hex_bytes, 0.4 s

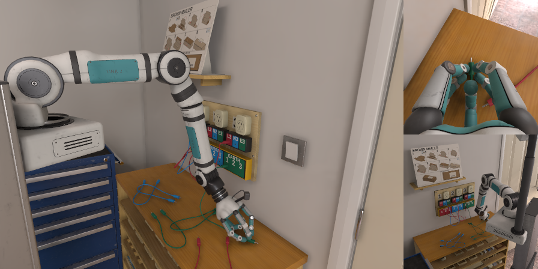R 168 573 770, 56 74 -37, -82 55 -16, 20, tips 0 -18 147, 18 -6 147, 9 13 146, 12 -17 93, -16 -5 146. Camera 593, 0 26 97, 100 -2 0

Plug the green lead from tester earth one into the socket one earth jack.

7D983A8387F78047FCDDC8008008008008008007F581C8138008008007F681581C
